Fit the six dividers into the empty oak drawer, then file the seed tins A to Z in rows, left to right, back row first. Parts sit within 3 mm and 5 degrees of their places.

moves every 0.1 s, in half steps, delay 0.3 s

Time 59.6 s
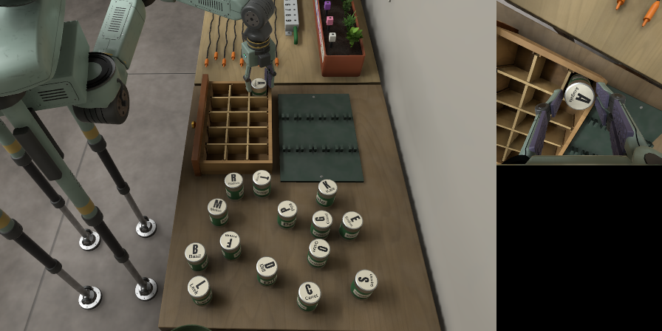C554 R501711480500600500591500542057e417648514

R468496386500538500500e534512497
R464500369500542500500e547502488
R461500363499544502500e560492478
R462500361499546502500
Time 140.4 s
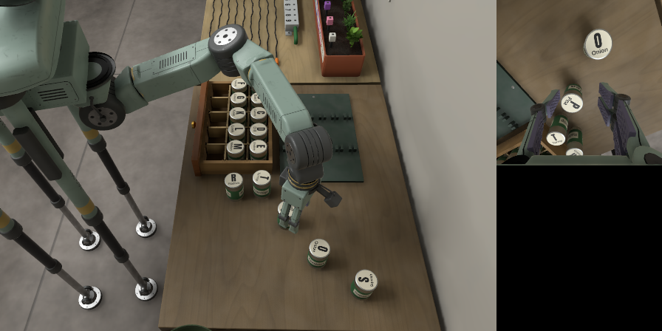C554 R523704363499600501445500417066e486652440

R512516488
R504512498
hold
hold
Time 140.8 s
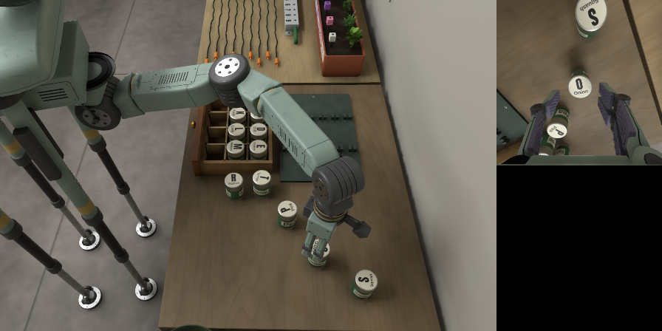C554 R534705345499600501449500414066e487655421

hold
R501502498
R501506498
R500518500
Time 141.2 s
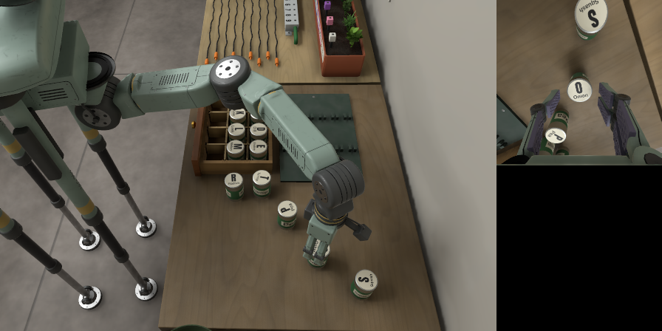C554 R535706345500600500449500414066e487656421

R500528500
R500532500
R500530500498500499478
R500522500
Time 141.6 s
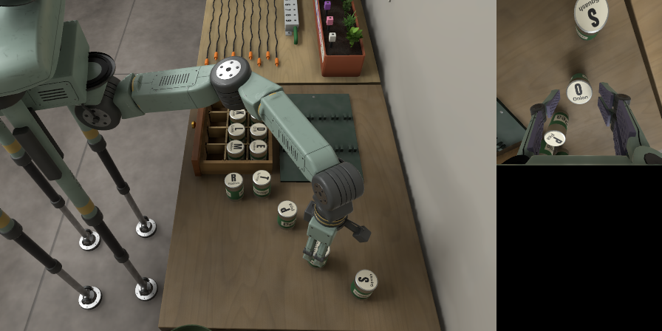C554 R535709345500600500449500414066e487656421

R502512501
R500504500
hold
hold
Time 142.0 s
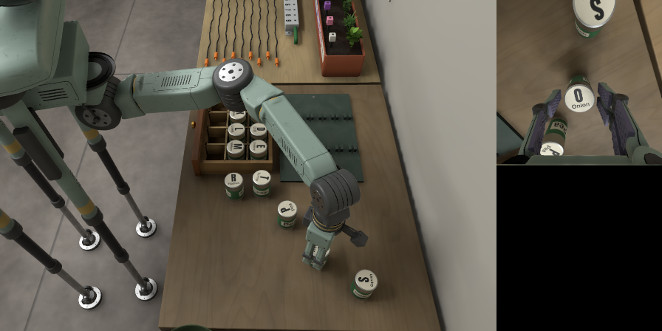C554 R535714345501600500449500414058e488659422

hold
R500500500500500500496
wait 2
R500488500
R500472500
R500436500
R499406506
